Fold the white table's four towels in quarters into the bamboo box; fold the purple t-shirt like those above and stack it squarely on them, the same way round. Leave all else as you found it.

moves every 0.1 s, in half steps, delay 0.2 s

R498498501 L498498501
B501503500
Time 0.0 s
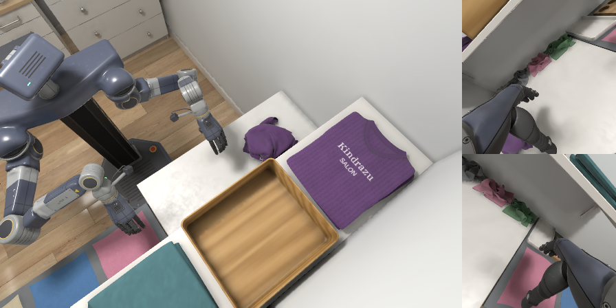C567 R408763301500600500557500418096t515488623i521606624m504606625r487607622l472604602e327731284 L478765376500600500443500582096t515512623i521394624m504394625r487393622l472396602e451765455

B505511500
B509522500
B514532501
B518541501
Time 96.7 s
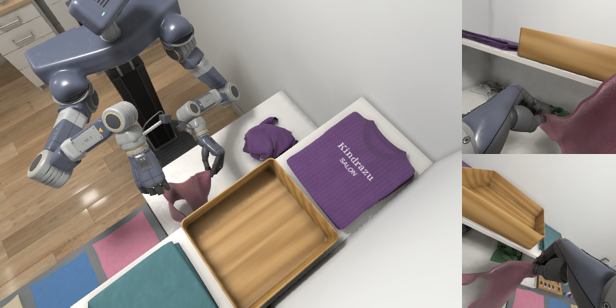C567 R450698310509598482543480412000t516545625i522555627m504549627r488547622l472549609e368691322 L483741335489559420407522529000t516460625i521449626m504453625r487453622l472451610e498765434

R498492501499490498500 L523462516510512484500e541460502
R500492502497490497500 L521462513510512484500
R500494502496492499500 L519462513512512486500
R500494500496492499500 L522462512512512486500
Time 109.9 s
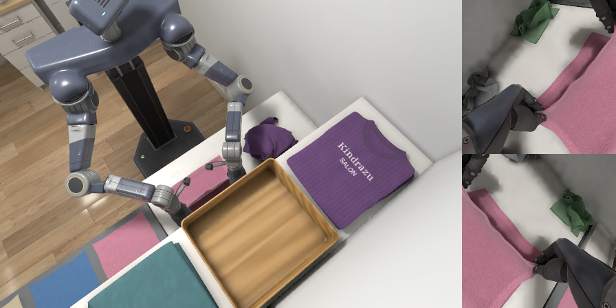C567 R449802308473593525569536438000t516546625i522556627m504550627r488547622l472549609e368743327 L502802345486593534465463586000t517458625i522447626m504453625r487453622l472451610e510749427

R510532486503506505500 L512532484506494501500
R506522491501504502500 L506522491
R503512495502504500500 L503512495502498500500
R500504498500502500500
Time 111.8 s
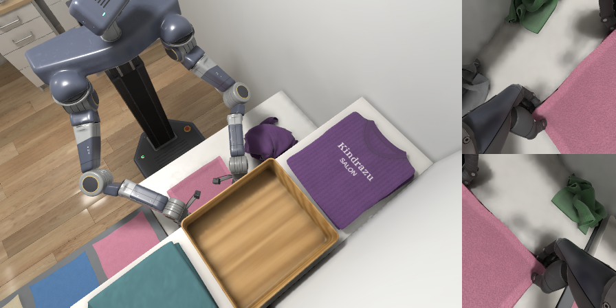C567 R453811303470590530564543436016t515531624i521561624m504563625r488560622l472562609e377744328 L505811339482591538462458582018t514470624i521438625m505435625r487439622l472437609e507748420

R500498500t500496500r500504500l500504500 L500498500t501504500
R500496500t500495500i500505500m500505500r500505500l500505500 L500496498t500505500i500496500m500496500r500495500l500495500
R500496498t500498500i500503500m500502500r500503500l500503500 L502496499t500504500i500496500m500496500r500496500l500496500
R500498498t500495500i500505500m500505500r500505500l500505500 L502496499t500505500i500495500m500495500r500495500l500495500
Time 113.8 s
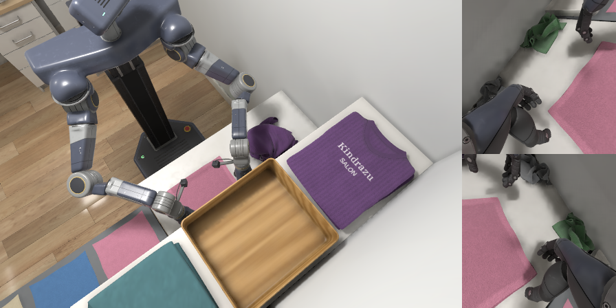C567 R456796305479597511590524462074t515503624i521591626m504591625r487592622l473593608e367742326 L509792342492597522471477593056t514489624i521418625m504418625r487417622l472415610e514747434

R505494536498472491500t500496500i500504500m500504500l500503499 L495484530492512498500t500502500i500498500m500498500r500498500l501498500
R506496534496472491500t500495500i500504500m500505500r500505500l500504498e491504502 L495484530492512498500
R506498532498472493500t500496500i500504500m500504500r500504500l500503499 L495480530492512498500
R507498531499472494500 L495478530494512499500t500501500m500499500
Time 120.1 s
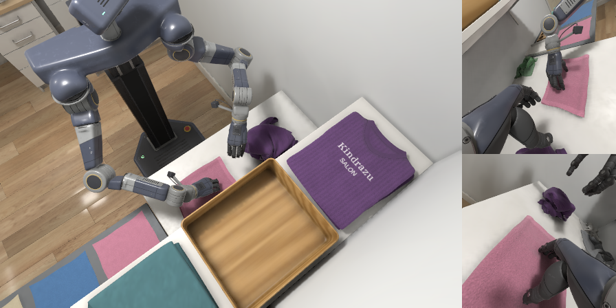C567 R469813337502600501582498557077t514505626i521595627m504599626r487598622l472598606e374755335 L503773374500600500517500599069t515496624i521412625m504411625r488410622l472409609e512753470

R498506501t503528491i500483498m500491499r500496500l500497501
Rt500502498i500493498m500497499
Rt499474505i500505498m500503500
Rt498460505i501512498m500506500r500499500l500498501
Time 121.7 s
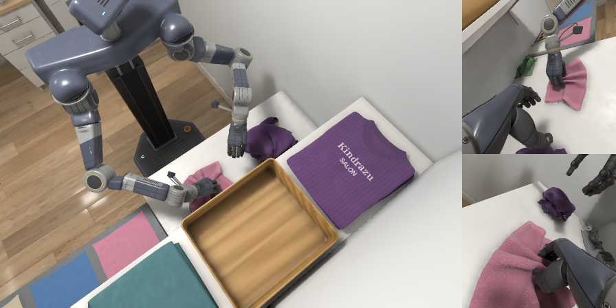C567 R469814337502600501582498557017t518542619i520571624m504576624r487581622l473582610e374756335 L503773374500600500517500599069t515496624i521412625m504411625r488410622l472409609e512753470

Rt498483504i500505501m500506501r500504500l500504500
Rt497472505i501514501m500513501r500511500l500511500
Rt498471503i501516500m500514501l501509499
Rt499475501i501515500m500512501
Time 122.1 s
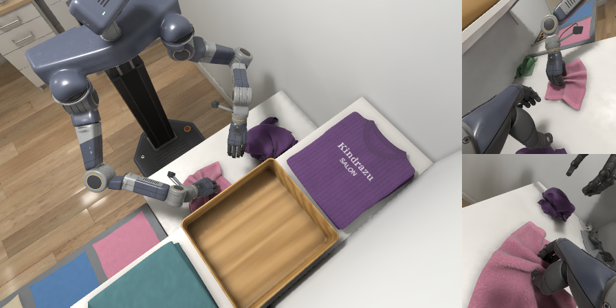C567 R469814337502600501582498557033t516527623i520574625m504576625r487579622l472582610e374756335 L503773374500600500517500599069t515496624i521412625m504411625r488410622l472409609e512753470

Rt499481499i500510499m500508500
Rt500487499m500505500l500501500
Rt500500501i500497500m500498500r500498500l500498500
Rt501519500i500490501m500495500r500497500l500497500
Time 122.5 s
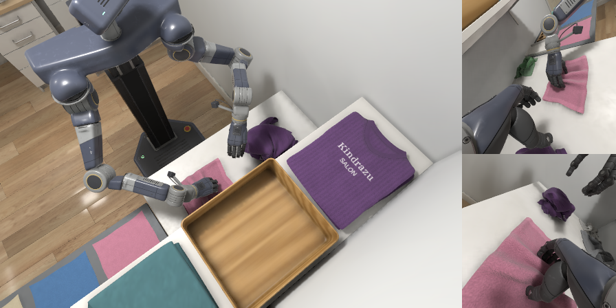C567 R469814337502600501582498557070t515503623i521589625m504588625r487584622l473587609e374755335 L503773374500600500517500599069t515496624i521412625m504411625r488410622l472409609e512753470

R496506499t502539495i499480499m500490499
Rt504551487i499475497m500487498
R498506501t504543484i499475494m500484497r500493499l500493500
Rt502521491m500486498r500488500l500488500
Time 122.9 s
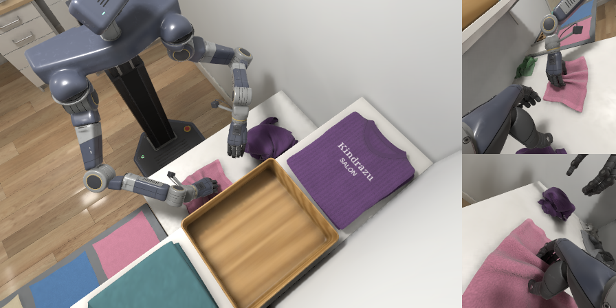C567 R469814337502600501582498557036t515527623i521575625m504580624r487582622l473584609e374755335 L503773374500600500517500599069t515496624i521412625m504411625r488410622l472409609e512753470

Rt501510496i500485496m500489499r500488500l500488500
R496504499t500502500i501490499m500494500r500495500l500495500
Rt499488504i501499501m500501501r500502500l500503500
Rt498478505i501506501m500506501r500506500l500507500
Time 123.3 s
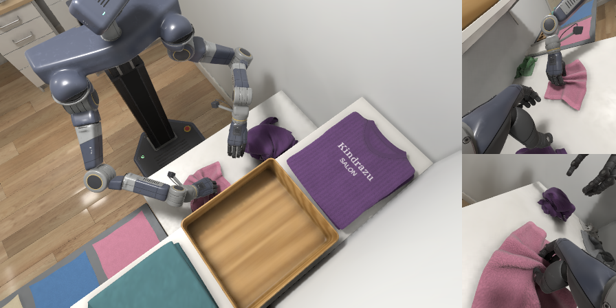C567 R469814337502600501582498557014t517541619i520569624m504570624r487571622l473571609e374756335 L503773374500600500517500599069t515496624i521412625m504411625r488410622l472409609e512753470

Rt498478504i500508501l500506500
Rt498481502i500508500m500506501
Rt499485501i500506500m500505501
Rt499488501
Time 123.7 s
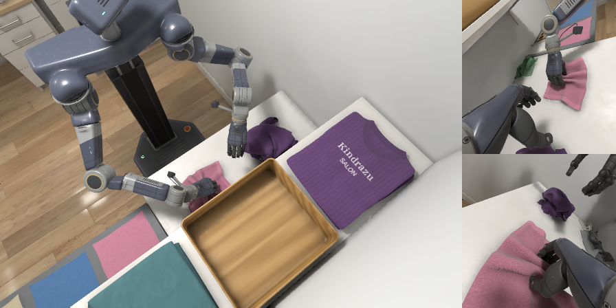C567 R469814337502600501582498557039t515521624i521575625m504575625r487576622l472578609e374756335 L503773374500600500517500599069t515496624i521412625m504411625r488410622l472409609e512753470

Rt500498501i500498501m500499501r500498500l500498500
Rt501516498i500493500m500497500r500496500l500496500
Rt503534491i500484497m500492498
R496506501t505548481i499477493m501487496r500497500l500497500
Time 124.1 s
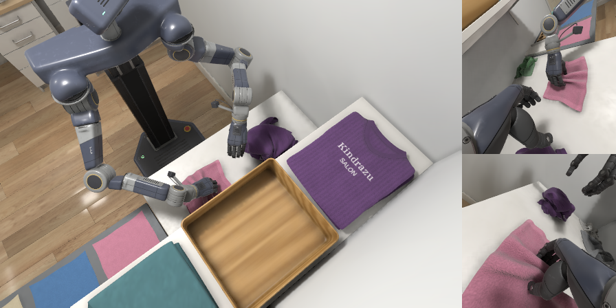C567 R469813337502600501582498557045t514517624i521576626m504576625r487575622l472576609e374755335 L503773374500600500517500599069t515496624i521412625m504411625r488410622l472409609e512753470

R496504501t505537484i499479494m501487497r500496500l500496500
Rt502520491i500485496r500494500l500494500
R496504499t502517493i500485497m500491499r500494500l500494500
Rt501514495i500486497r500494499l500495500
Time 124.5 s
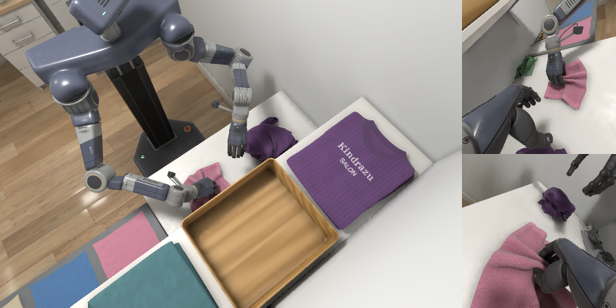C567 R469814337502600501582498557012t517542619i520567624m504569624r487570622l472571609e374756335 L503773374500600500517500599069t515496624i521412625m504411625r488410622l472409609e512753470

Rt502517493i500484496m500491498r500495499l500496500
R496506499t502519492m500491498r500495499
Rt502523488i499481494m500490497l500498500
Rt503529484i499478492m500488496
Rt503530484m500488496l500499500
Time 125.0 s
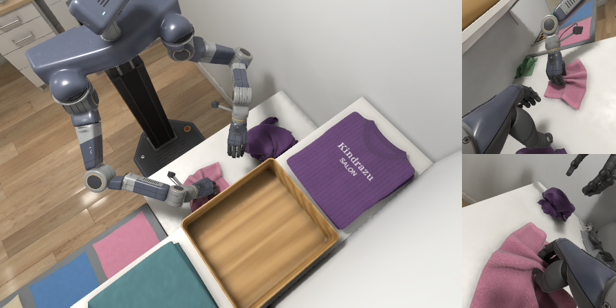C567 R469814337502600501582497557011t517541620i521566625m504567624r487565622l472565609e374756335 L503773374500600500517500599069t515496624i521412625m504411625r488410622l472409609e512753470

Ri499477492r500496500
Rt504530483m501487496l500499500
Ri499476492l500498500
Rr501496499
Rt504531482m500487495r501496499
Ri501475491l500499500
Rm501487495r500496499
hold
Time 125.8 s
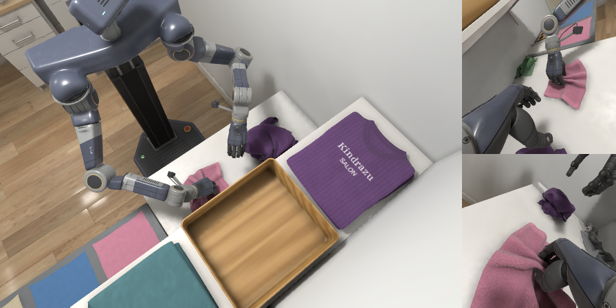C567 R469814338502600501582497557010t516541621i519566625m504565625r487564623l472562609e374756335 L503773374500600500517500599069t515496624i521412625m504411625r488410622l472409609e512753470

Rm500486495r500495499l500499500
R494506501
Rt503532481
hold
hold
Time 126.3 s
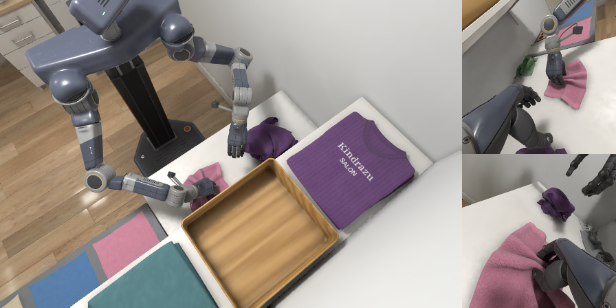C567 R469814337502600501582497557009t518541621i523565625m504565625r487563623l472561609e374756335 L503773374500600500517500599069t515496624i521412625m504411625r488410622l472409609e512753470

R496498499
R496490499r501491497
R496476499t503533481i497475490m501486495
R496458501l500499500
R498444501500500502500r501493497
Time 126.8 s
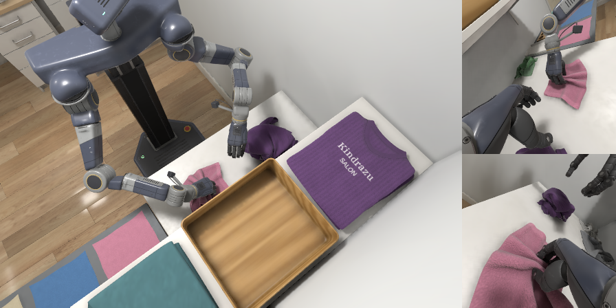C567 R469812337502600501582498557009t518541621i523565625m504565625r487561622l472561609e373755334 L503773374500600500517500599069t515496624i521412625m504411625r488410622l472409609e512753470

R500438500
R500438500e502470482
R498438501e501468480
R498436501
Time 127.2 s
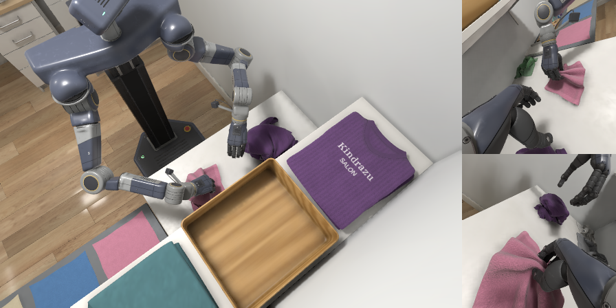C567 R469800337501600501582499557009t517541621i520565625m504564625r487559622l472560609e373750331 L503773374500600500517500599069t515496624i521412625m504411625r488410622l472409609e512752470

R498436500500500502500
R498438500
R500440502
R500444502
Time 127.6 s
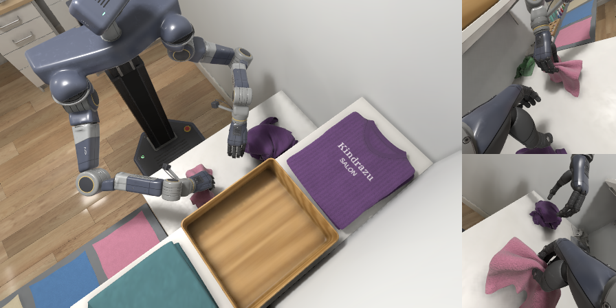C567 R469786337500600501582500558009t517541621i520565625m504564625r487559622l472560609e374743327 L503773374500600500517500599069t515496624i521412625m504411625r488410622l472409609e512753470

R500452502
R498466501
R498480501e504482493
R498490501e501490496
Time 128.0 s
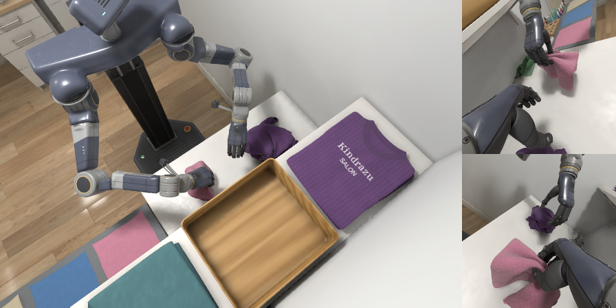C567 R469775337500600501582500558009t517541621i520565625m504564625r487559622l472560609e375739326 L503773374500600500517500599069t515496624i521412625m504411625r488410622l472409609e512753470

R498496500
hold
hold
hold
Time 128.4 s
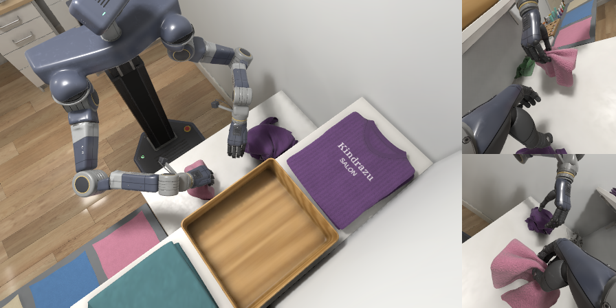C567 R469773337499600501582500557009t517541621i520565625m504564625r487559622l472560609e375738325 L503773374500600500517500599069t515496624i521412625m504411625r488410622l472409609e512753470

hold
hold
hold
hold
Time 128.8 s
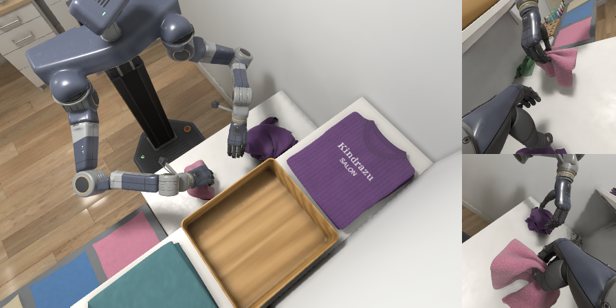C567 R469773337499600501582500558009t517541621i520565625m504564625r487559622l472560609e375738325 L503773374500600500517500599069t515496624i521412625m504411625r488410622l472409609e512753470

hold
hold
hold
hold
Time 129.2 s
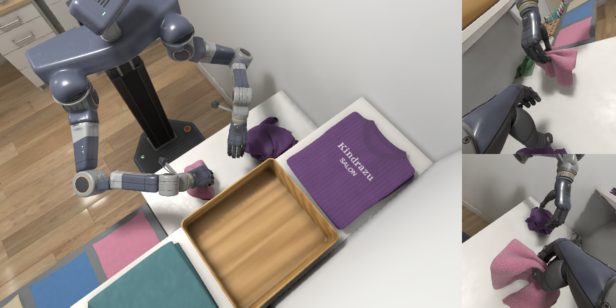C567 R469773337499600501582500558009t517541621i520565625m504564625r487559622l472560609e375738325 L503773374500600500517500599069t515496624i521412625m504411625r488410622l472409609e512753470

hold
hold
hold
hold
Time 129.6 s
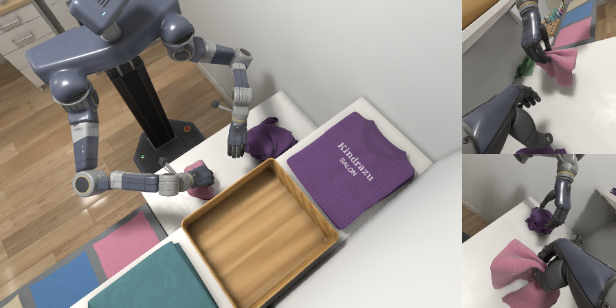C567 R469773337499600501582500558009t517541621i520565625m504564625r487559622l472560609e375738325 L503773374500600500517500599069t515496624i521412625m504411625r488410622l472409609e512753470

hold
hold
hold
hold
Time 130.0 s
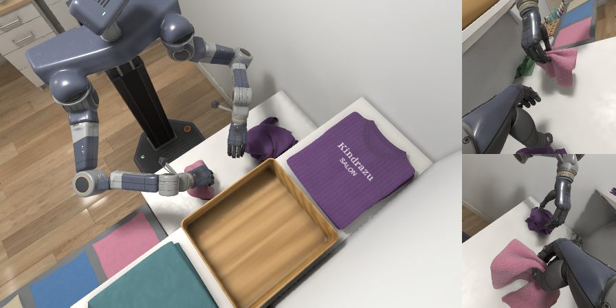C567 R469773337499600501582500558009t517541621i520565625m504564625r487559622l472560609e375738325 L503773374500600500517500599069t515496624i521412625m504411625r488410622l472409609e512753470

hold
hold
R505500505
R512502511501502496500
R520506517504502493500
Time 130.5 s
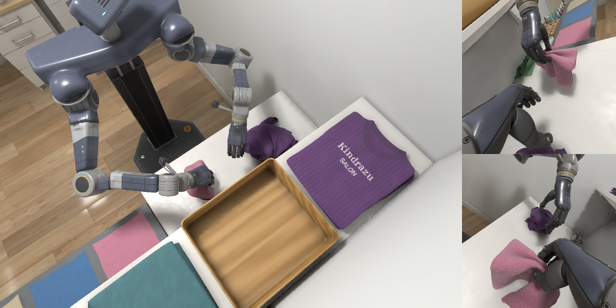C567 R470773337499600501582500558009t517541621i520565625m504564625r487559622l472560609e375738325 L503773374500600500517500599069t515496624i521412625m504411625r488410622l472409609e512753470

R526512519505500489500
R516520512507500487500
R500528502508502485500
R485536492511502482500
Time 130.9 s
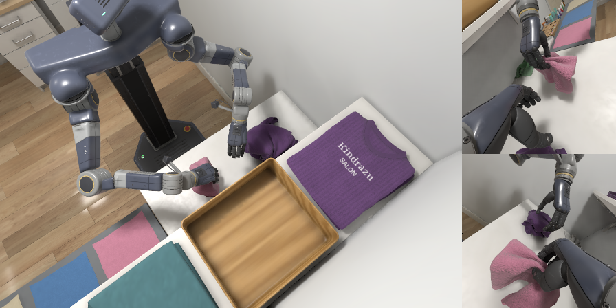C567 R475776341505600504582493557009t517541621i520566625m504564625r487559622l472560609e377741327 L503773374500600500517500599069t515496624i521412625m504411625r488410622l472409609e512753470

R476540488511500482500m500486494e464544522
R471540483510500484500i500474490
R471540483510500484500
R469538482510500484500
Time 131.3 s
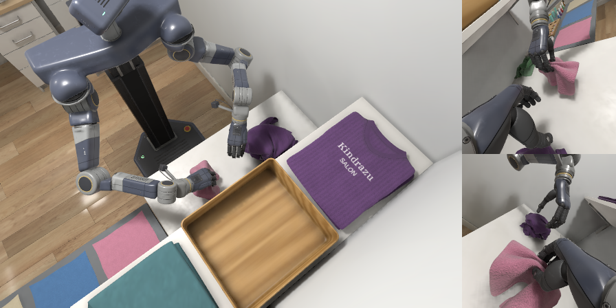C567 R471785338519597512580478556009t518542621i521566626m503564625r487559622l472560609e368752332 L503773374500600500517500599069t515496624i521412625m504411625r488410622l472409609e512752470

R466538479510500484500t503533481l500499500
R464536477510500484500
R462536478510500486500
R463534476510500486500
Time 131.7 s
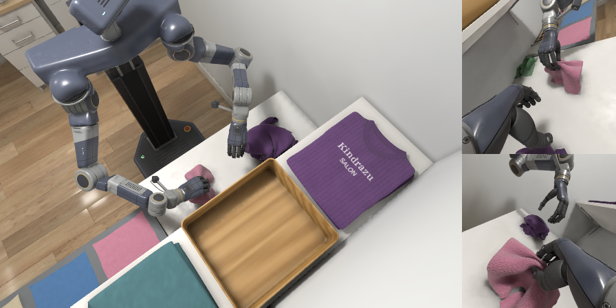C567 R465794334530593520576464553008t519542621i525566626m503564626r487559622l472560609e362761339 L503773374500600500517500599069t515496624i521412625m504411625r488410622l472409609e512753470

R463534476510500484500
R463532476510500484500e490512514
R461530476512500486500
R461530476510500486500i495473489
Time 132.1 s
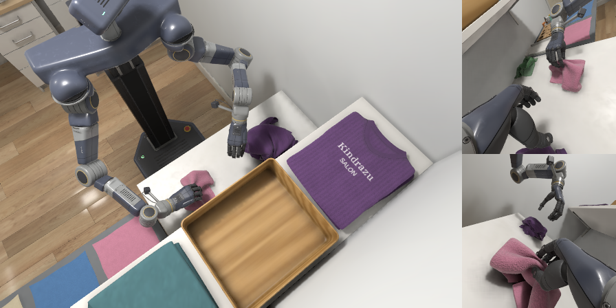C567 R457801329541587527571451550008t519543621i525566626m503564626r487559622l472559609e359766344 L503773374500600500517500599069t515496624i521412625m504411625r488410622l472409609e512753470

R461528476510500486500
R464524477509500488500
R468518480507500487500
R476512488506500491500
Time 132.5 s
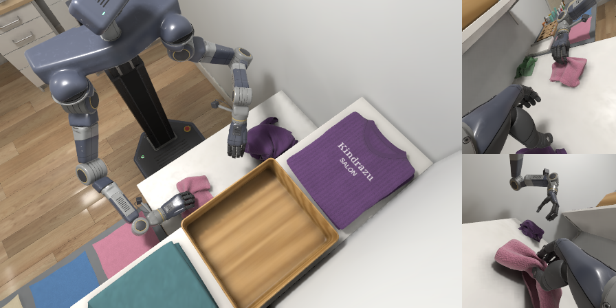C567 R449807323549580534566440546008t518543621i523567626m503564626r487559622l472559609e359767346 L503773374500600500517500599069t515496624i521412625m504411625r488410622l472409609e512752470

R485508494
R495502497500500498500
R498500500
hold
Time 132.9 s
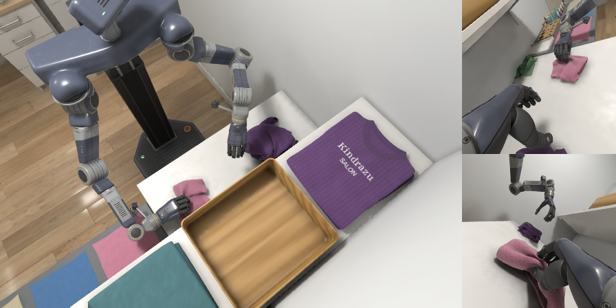C567 R446809321552577536563436544007t518543621i523567626m503564626r487559622l472559609e360767345 L503773374500600500517500599069t515496624i521412625m504411625r488410622l472409609e512752470

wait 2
R498498501t501522489i497478492m502488495r501497499l500501500
Rt498501500i498490497m501496498r500503500l500506500
R498498501t497487503i499498499m501501499r500507500l500508500
R498496501t496485503i500499499r500506500l500507500
R496496499t496485502i500502499m501504499r500508500l500507500
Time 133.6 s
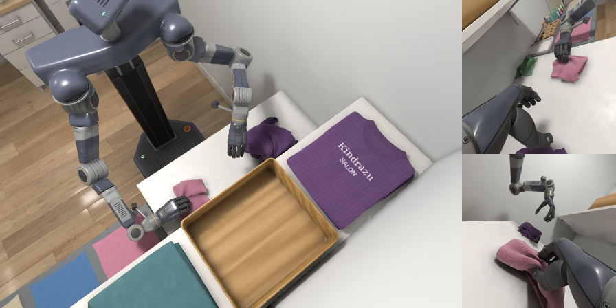C567 R446809321553577536563436544014t518536623i521566626m503565626r487563622l472564609e360767345 L503773374500600500517500599069t515496624i521412625m504411625r488410622l472409609e512752470

R496496499t497489501r500504500l500504500
Rt498490500i500505500m500506500r500505500l500505500
R496496501t500496500l500504500
R496496501i500505500m500504500r500504500l500505500
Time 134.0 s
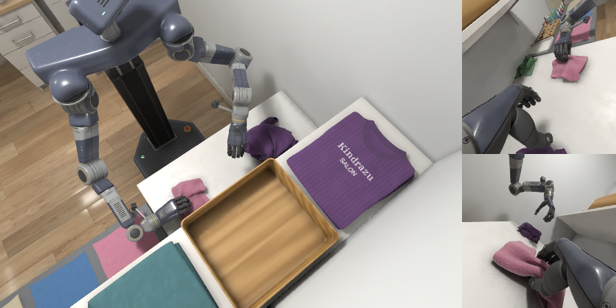C567 R446809320553577536563436544034t514520625i521569625m504570625r487570622l472571609e360767345 L503773374500600500517500599069t515496624i521412625m504411625r488410622l472409609e512752470

R496496501t501499500i500505500m500504500r500505500l500505500
R496494499i500504500m500504500r500505500l500505500
R496494499t501498499i500504500m500504500r500504500l500504500
R496494499t500497500i500504500m500504500r500504500l500504500
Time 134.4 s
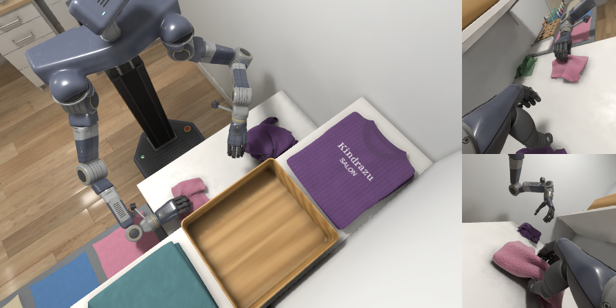C567 R445808320553577536563436544042t515518625i521575625m504575625r487576622l472578609e359767345 L503773374500600500517500599069t515496624i521412625m504411625r488410622l472409609e512752470

R494494499t500497500m500503500
R494494499t500495500i500504500m500504500r500504500l501504500
R494494499r500503500
R494494499t500495500i500505500m500505500r500505500l500505500
